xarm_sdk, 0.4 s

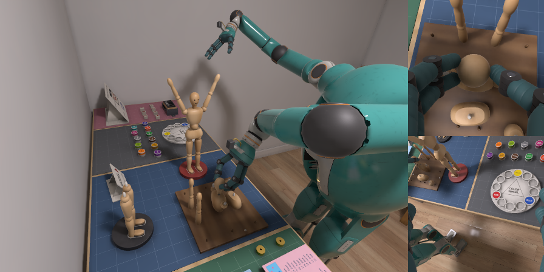R 442 -500 419, 43 61 -67, 61 -74 -28, 126, tips 0 -75 146, 12 74 147, -12 74 147. L 481 107 126, 57 27 -78, 42 -91 -2, 29, tips 0 22 146, 12 -24 147, -12 -24 147. Base. Camera 580 623 584, -6 -87 -49, -100 5 4
right.set_servo_cartesian([442.5, -500.2, 418.8, -157.2, -43.8, 23.5])
right.set_gripper_position(850)
right.move_thumb(0.0, -74.9, 145.6)
right.move_index(11.5, 73.6, 146.7)
right.move_middle(-11.5, 73.6, 146.7)
left.set_servo_cartesian([480.8, 106.9, 125.6, -178.9, -39.0, 24.1])
left.set_gripper_position(197)
left.move_thumb(0.0, 22.4, 145.7)
left.move_index(11.5, -23.8, 146.7)
left.move_middle(-11.5, -24.1, 146.9)
base.move(0.0, 0.0, 0.0)

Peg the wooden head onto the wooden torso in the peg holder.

right.set_servo_cartesian([442.4, -500.2, 418.8, -157.2, -43.8, 23.5])
left.set_servo_cartesian([480.9, 106.9, 115.4, -178.9, -39.1, 24.1])
left.set_gripper_position(97)
left.move_thumb(0.0, 18.8, 144.6)
left.move_index(11.5, -21.5, 146.1)
left.move_middle(-11.5, -21.2, 146.2)
base.move(0.0, 0.1, 0.0)
